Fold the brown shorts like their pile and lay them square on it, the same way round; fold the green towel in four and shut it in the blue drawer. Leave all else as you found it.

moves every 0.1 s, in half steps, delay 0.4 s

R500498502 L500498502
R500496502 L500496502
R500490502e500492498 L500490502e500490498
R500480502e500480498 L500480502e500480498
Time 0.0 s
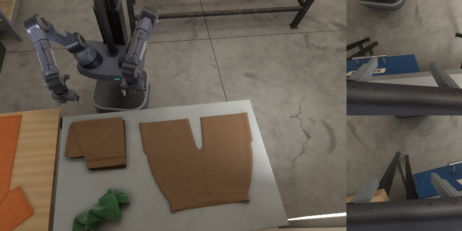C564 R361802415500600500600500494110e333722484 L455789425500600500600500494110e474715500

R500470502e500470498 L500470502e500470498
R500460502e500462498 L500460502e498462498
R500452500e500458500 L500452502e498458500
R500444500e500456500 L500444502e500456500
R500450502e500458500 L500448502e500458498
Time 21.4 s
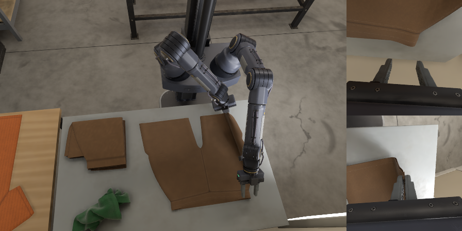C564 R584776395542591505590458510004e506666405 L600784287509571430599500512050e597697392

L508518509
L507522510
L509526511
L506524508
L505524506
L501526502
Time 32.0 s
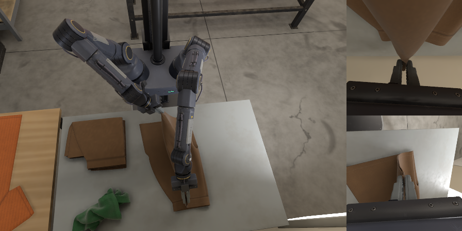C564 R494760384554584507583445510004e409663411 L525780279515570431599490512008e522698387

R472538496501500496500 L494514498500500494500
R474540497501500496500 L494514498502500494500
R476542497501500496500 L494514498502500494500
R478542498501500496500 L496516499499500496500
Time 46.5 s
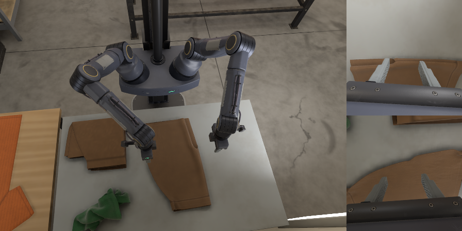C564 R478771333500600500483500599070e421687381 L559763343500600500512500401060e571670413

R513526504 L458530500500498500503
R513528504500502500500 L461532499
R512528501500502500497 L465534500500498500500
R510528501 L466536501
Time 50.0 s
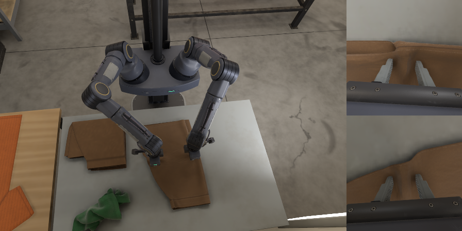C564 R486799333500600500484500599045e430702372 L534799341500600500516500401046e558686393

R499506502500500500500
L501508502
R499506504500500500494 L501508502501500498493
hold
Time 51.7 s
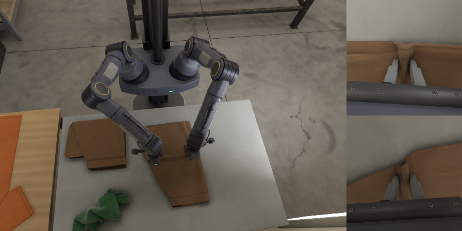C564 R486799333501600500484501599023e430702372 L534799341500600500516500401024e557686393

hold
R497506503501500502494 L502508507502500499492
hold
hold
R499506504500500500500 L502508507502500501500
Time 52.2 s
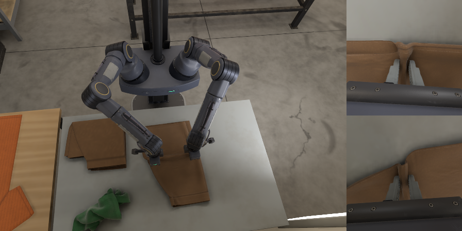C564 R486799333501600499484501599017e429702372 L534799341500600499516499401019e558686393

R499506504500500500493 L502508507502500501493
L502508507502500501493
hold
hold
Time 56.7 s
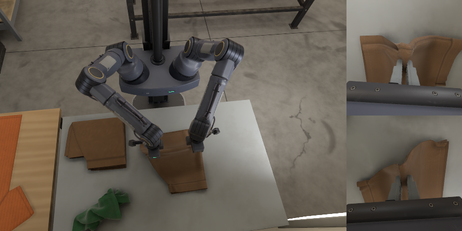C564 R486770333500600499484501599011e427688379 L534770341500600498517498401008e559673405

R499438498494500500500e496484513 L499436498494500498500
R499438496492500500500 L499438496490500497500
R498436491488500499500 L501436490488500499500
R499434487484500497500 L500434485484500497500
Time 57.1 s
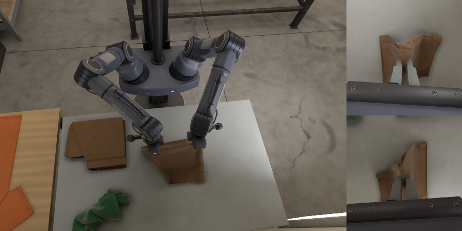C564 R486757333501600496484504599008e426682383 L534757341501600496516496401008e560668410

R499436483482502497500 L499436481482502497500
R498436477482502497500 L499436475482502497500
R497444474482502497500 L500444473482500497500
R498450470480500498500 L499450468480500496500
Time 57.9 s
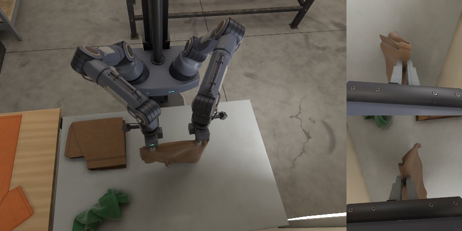C564 R486731326504597476485524596008e425673391 L534732333504597476515476404008e559661420

R496478451480500496500 L496478449480502496500
R494484463486502498500 L497484462484502497500
R497492480 L497492480
R500496494496500499500 L499496496
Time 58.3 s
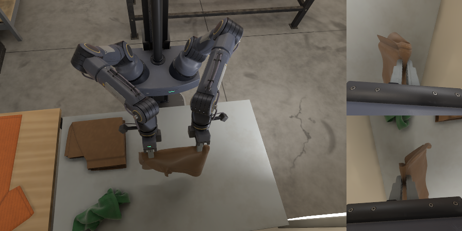C564 R485724315505592461487539591008e426672393 L533724322506592461514461409008e557661419

hold
hold
hold
hold
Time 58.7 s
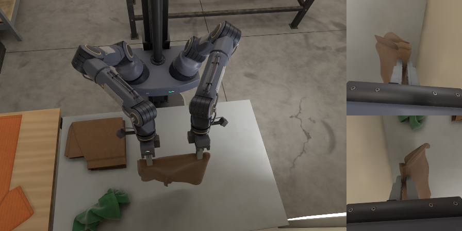C564 R485721308507589454488546588008e426672392 L533722315506588454512453412008e555663416

hold
hold
hold
hold
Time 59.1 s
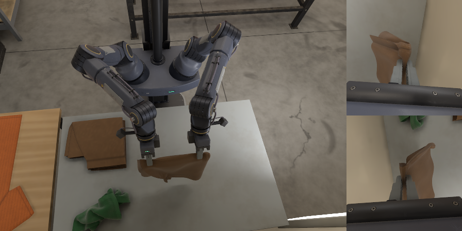C564 R485721308507588453488547587008e426672392 L533722315506588454512453413008e555663416

hold
hold
hold
hold
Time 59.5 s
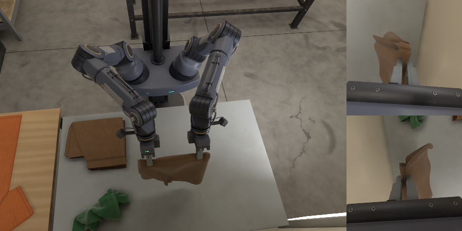C564 R485721308507588453488547587008e426672392 L533722315506588454512453412008e555663416

hold
hold
hold
hold
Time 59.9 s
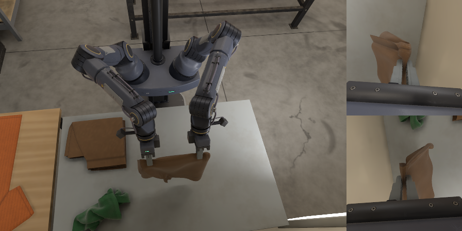C564 R485721308507588453488547587008e426672392 L533722315506588454512453412008e555663416

hold
hold
hold
hold
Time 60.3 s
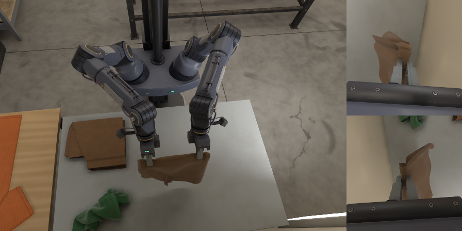C564 R485721308507588453488547587008e426672392 L533722315506588454512453412008e555663416

hold
hold
hold
hold
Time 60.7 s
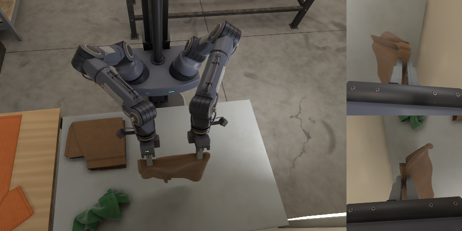C564 R485721308507588453488547587008e426672392 L533722315506588454512453412008e555663416

hold
hold
hold
hold
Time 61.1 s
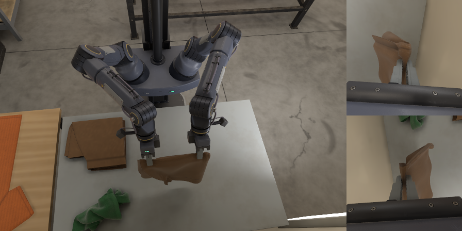C564 R485721308507588453488547587008e426672392 L533722315506588454512453412008e555663416

hold
hold
hold
hold
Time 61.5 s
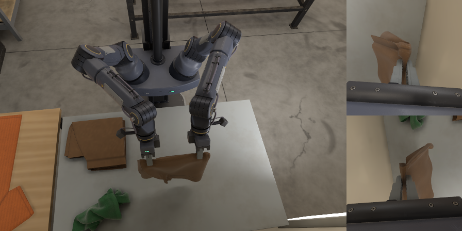C564 R485721308507588453488547587008e426672392 L533722315506588454512453412008e555663416

hold
hold
hold
hold
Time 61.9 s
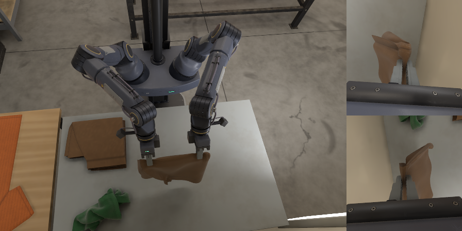C564 R485721308507588453488547587008e426672392 L533722315506588454512453412008e555663416

hold
hold
hold
B499498500
B497493500
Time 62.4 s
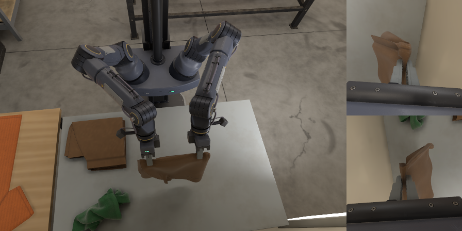C564 R485721308507588453488547587008e426672392 L533722315506588454512453412008e555663416

B493485500
B489475500
B485466500
B481459500
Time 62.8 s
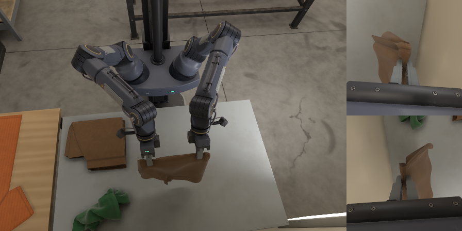C564 R485721308507588453488547587008e426672392 L533722315506588454512453412008e555663417

B477452500
B475446500
B474442500
B472438500
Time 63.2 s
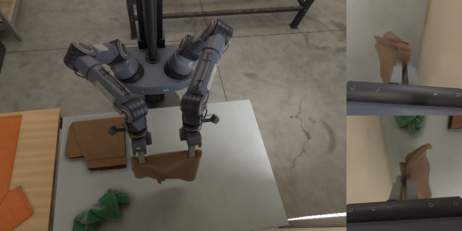C564 R475721311507588453488547587008e416672395 L523722318506588454512453413008e545662420

B471437500
B471436500
B471435500
B472438500
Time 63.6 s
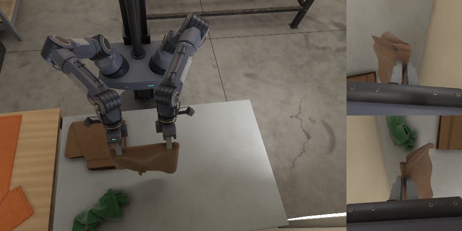C564 R452721319507588453488547587008e392672403 L500722326506588454512453413008e522662427

B473442500
B475445500
B478451500
B481458500
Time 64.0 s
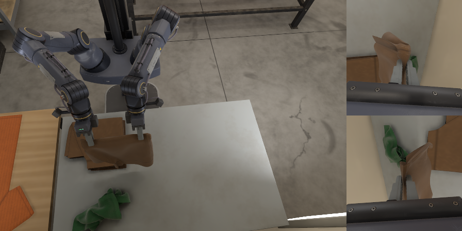C564 R423721328507588453488547587008e364672412 L471722335506588454512453413008e493662436

B483465500
B487473500
B492482500
B497491500
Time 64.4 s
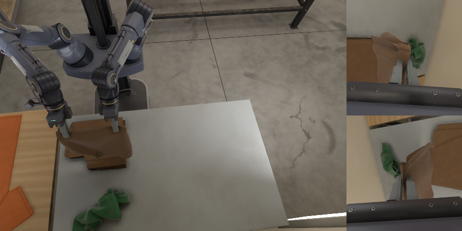C564 R398721336507588453488547587008e340672419 L446721343507588454512453413008e469663444

hold
hold
R501496504
hold
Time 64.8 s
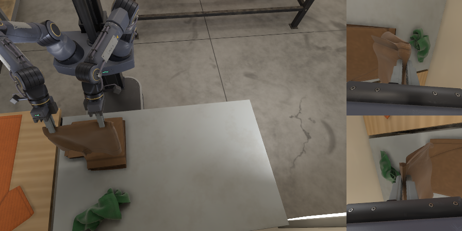C564 R386721340507588453488547587008e328672423 L434721347507588453512453413008e457663448

hold
hold
hold
hold
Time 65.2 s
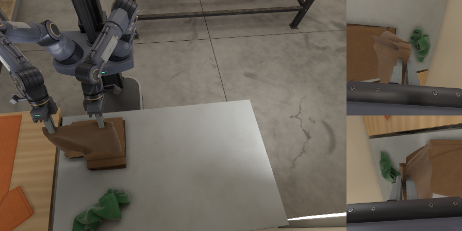C564 R386721340507588454488547587008e327672423 L434722347506588454512453412008e456663448

hold
hold
hold
hold
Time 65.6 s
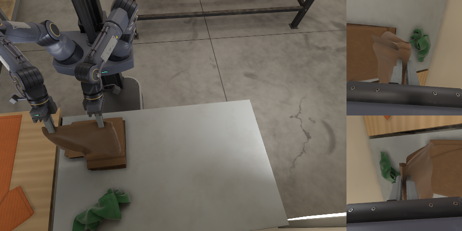C564 R386721340507588453488547587008e327672424 L434722347506588454512453413008e456663448

hold
hold
hold
hold
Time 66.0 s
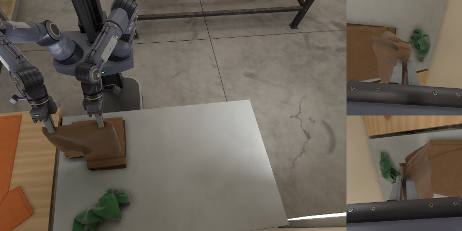C564 R386721340507588453488547587008e327672424 L434722347506588454512453412008e456663448

hold
hold
hold
hold
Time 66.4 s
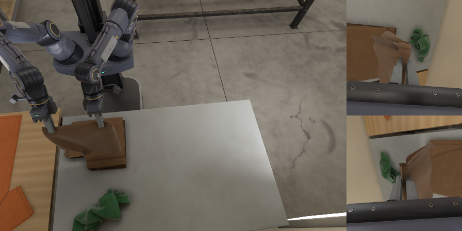C564 R386721340507588453488547587008e327672424 L434722347506588454512453412008e456663448

hold
hold
hold
hold
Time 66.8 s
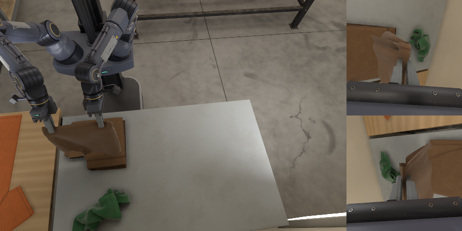C564 R386721340507588453488547587008e327672424 L434722347506588454512453412008e456663448

hold
hold
hold
Le510508493
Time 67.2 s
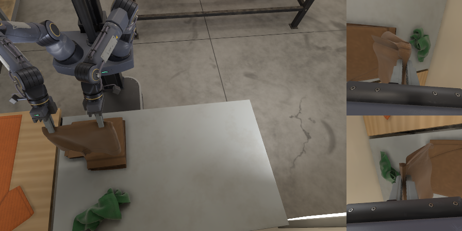C564 R386721340507588453488547587008e327672424 L434722347506588454512453412008e456663448

Le524514488
Le532520484
Le532520484
Le530522484
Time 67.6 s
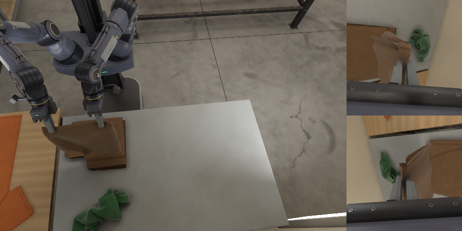C564 R386721340507588453488547587008e327672424 L434722347506588454512453412008e456663448

Le530524482
Le530528482
Le528528481
Le526530481
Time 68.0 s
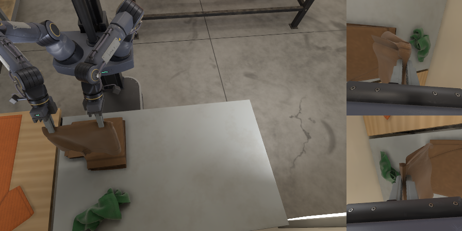C564 R386721340507588453488547587008e327672424 L434722347506588454512453412008e462666446

Le521524483
hold
hold
hold
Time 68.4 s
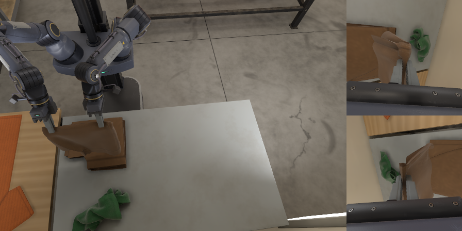C564 R386721340507588453488547587008e327672424 L434722347506588454512453412008e468671443

R500498492498500499500 L500498492498500499500
R504498480496500499500 L504498480496500499500
R506500466494500500500 L506500466494500498500
R507500456492500500500 L508500457492500500500
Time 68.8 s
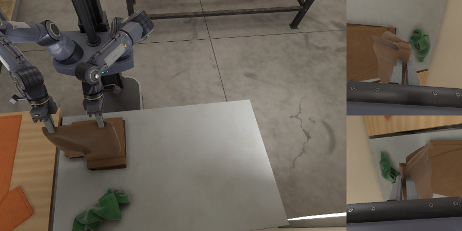C564 R386721340507588453488547587008e327672424 L434722347506588454512453413008e471674441

R507502454490500499500 L507502454490500499500
R504504457490500499500 L506504458490500497500
R505506462490500499500 L505504460490500497500
R505508462492500500500 L507506462490500499500
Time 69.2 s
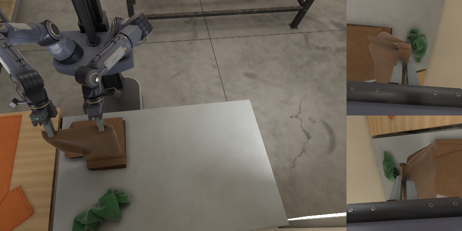C564 R387722334507587451488550586007e329674422 L435722341507587451512451414008e470675439

R504510464492500500500 L506510464492500500500
R504514466492502498500 L506512466492500498500
R503520468492502498500 L503518468492500498500
R503526470492500500500 L503526468492500500500
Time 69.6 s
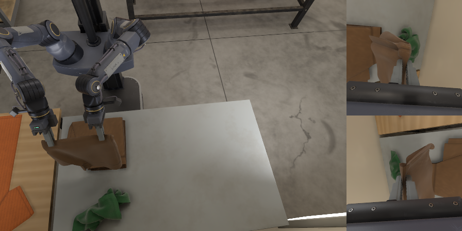C564 R388723325508584446488555583007e332678418 L436723332508584446512445417008e467679434

R503532476494500500500 L503534474494500500500
R501536484494500498500 L504536485494498498500e504524485
R499538496494500498500 L501538496494500498500
R498540506494500498500 L498540506494500498500
